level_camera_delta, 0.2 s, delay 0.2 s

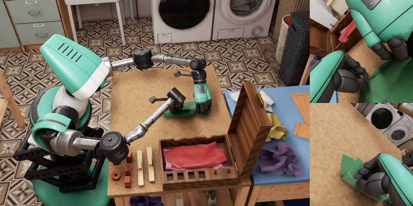R 38 1128 1097, 2 100 0, -3 0 100, 0, tips 14 46 123, 22 56 125, 3 47 124, -12 47 122, -28 49 110. L 168 1129 1102, 8 100 0, -4 1 100, 0, tips 16 -40 125, 23 -51 126, 3 -48 125, -12 -47 122, -28 -49 110. Base. Camera 1171, -3 70 72, 100 4 0

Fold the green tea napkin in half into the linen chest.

R499509476t503511495i499491496m501497499r500501500 L500509477500500502500t501481492i497512495m501505497l500500500 B500500500
